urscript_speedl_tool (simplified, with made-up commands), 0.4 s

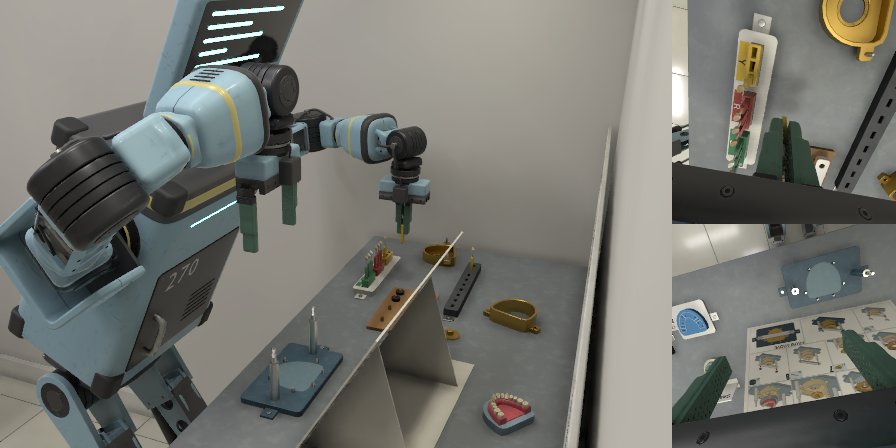R -95 358 941, 0 100 0, 39 0 92, 110. L 163 569 1508, 0 100 0, 92 0 -38, 5. Base. Camera 693, 0 35 94, 100 0 0

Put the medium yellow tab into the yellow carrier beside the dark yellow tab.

right: speedl(in_tool([0.000, 0.000, 0.000, 0.00, 0.00, 0.00]), a=5)
right: rq_move(0)
left: speedl(in_tool([0.089, -0.111, 0.070, -0.01, 0.00, -0.02]), a=5)
left: rq_move(255)
set_base([0.000, 0.000, 0.000])
